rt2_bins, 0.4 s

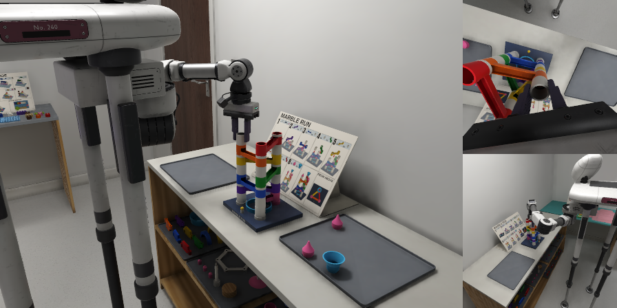R 573 52 267, 0 0 -100, -38 93 0, 32. Base. Camera -147 -910 662, 54 76 -35, 81 -58 -2

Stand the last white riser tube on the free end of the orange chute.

0 128 128 128 128 128 128 134 128 128 128
